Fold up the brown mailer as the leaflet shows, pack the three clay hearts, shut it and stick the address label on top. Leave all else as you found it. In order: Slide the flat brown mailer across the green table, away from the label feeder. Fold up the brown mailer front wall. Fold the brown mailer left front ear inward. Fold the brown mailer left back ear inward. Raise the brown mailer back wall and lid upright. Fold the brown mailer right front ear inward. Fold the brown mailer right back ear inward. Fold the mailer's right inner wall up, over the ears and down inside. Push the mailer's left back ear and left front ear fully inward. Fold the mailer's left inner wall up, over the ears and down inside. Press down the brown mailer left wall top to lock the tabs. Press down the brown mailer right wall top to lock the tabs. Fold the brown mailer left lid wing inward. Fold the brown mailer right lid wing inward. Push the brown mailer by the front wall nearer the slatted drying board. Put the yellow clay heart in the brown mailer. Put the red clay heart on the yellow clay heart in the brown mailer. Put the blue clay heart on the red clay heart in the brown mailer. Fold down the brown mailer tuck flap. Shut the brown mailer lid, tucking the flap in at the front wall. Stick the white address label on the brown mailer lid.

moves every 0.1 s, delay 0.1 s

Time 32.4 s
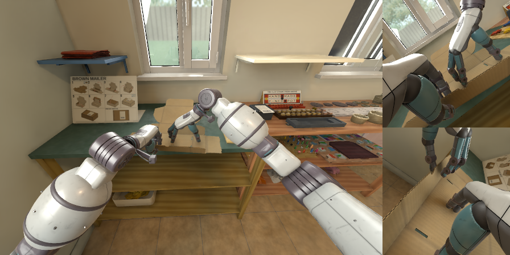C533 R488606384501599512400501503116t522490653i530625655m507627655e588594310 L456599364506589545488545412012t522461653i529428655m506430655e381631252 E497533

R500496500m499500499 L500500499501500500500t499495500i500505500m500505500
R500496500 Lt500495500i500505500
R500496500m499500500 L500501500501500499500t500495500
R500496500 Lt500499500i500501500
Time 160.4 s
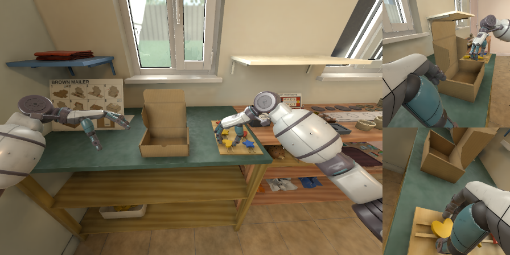C533 R541605378499600504407497536044t522527653i530591654m506591654e625596286 L410586364553584487434531431116t521510653i530374655m506374654e357603257 E497533

Rt501513498i500490499m500495499
Ri499490498m500494499
R500498500t501513498i499490498
R500490500
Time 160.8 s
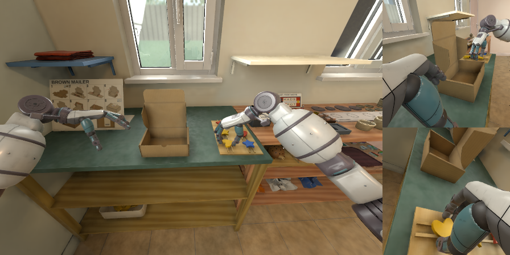C533 R541604378499600504407497536042t522527653i530589654m505590654e625596286 L410586364553584487434531431116t521510653i530374655m506374654e357603257 E497533

R500480500
R499468500
R496460498
R480462490e494484515
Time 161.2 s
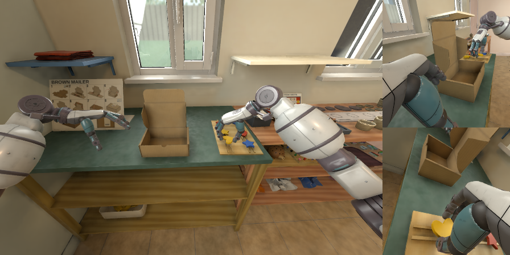C533 R541595378499600504407497536042t522527653i530589654m505589654e625591290 L410586364553584487434531431116t521510653i530374655m506374654e357603257 E497533

R463471481500501499500
R451483475
R447490473
R445495473499500499500
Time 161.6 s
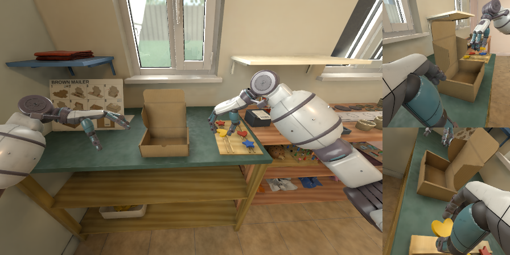C533 R525584370500600504407498537042t522527653i530589654m505589654e618589296 L410586364553584487434531431116t521510653i530374655m506374654e357603257 E497533

R444495474
R441496480499501500500
R439499488
R439500496500500500500
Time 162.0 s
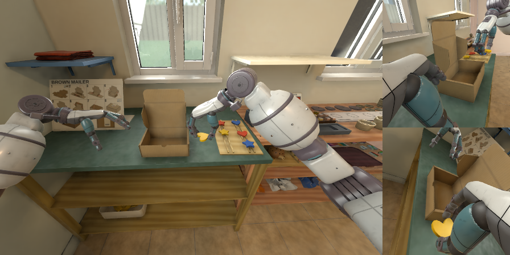C533 R502583360501600503408500538042t522527653i530589654m505589654e604590305 L410586364553584487434530431116t521510653i530374655m506374654e357603257 E497533

R439501502
R442503514
R448507524
R460518530
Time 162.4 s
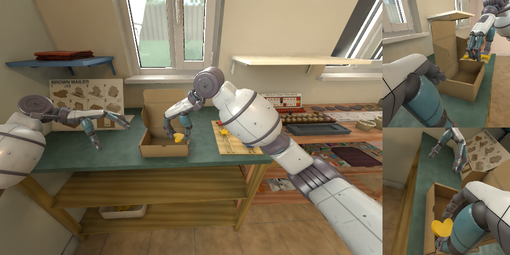C533 R477583363502600503407500538042t522527653i530589654m505589654e584589314 L410586364553584487434530431116t521510653i530374655m506374654e357603257 E497533

R473529530
R486539523
R494541514e499516493
R500534507
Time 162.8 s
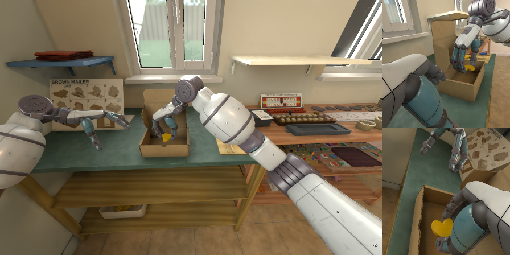C533 R466596373501600502407501538042t522527653i530589654m505589654e577593314 L410586364553584487434530431116t521510653i530374655m506374654e357603257 E497533

R501523503
R501517501
R500515501t500514497m501496499
R500510501
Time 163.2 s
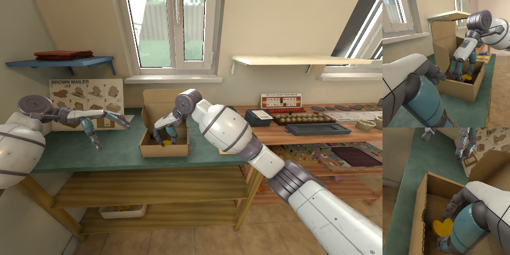C533 R466605374501600503407500538042t522527653i530589654m505589654e578597312 L410586364553584487434531431116t521510653i530374655m506374654e357603257 E497533

hold
R501503500500500499500
hold
Rt500510498i500494499m500497499
Rt500504500i500498500m500499500
Rt500499500i500501500m500501500
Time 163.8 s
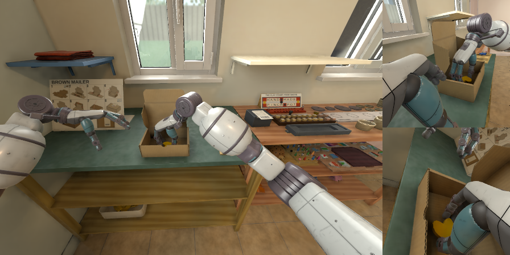C533 R466606375500600503408499538043t521526653i530589654m506590654e578597312 L410586364553584487434531431116t521510653i530374655m506374654e357603257 E497533

hold
Ri500501500m500501500
Rt500499500i500502500m500501500
Rt500497500i500504500m500504500
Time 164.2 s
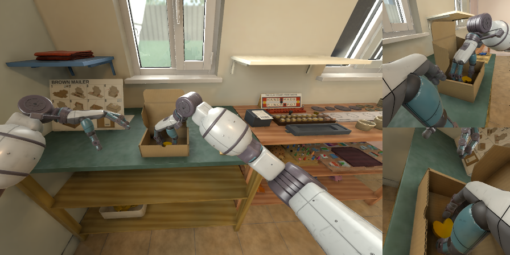C533 R466606375501600503408499538046t521524653i530590654m506591654e578597312 L410586364553584487434531431116t521510653i530374655m506374654e357603257 E497533

Rt500493500i500508500m500508500
Rt501492500i500510501m500506500
Rt501493500i499510501m500503500
Rt501497500i499509501
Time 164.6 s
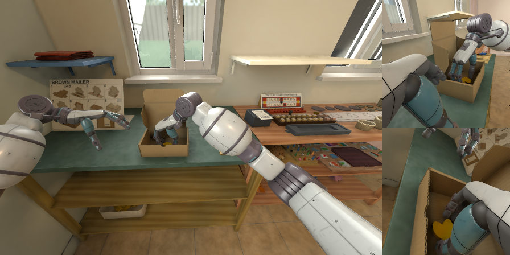C533 R466606375501600503407499538059t521518653i530595654m506598654e578597312 L410586364553584487434531431116t521510653i530374655m506374654e357603257 E497533

Rt500501500i500507500
hold
hold
hold
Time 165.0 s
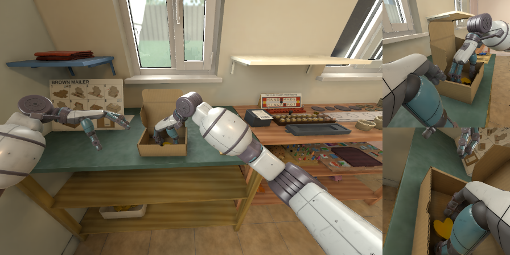C533 R466606375500600503407499538061t522518653i530600654m506598654e578597312 L410586364553584487434531431116t521510653i530374655m506374654e357603257 E497533

Ri500502501
R500501500i500501500
R499491500t500504500i500497500m500499500
R499477500500501499500t500508500i500494500m500498500
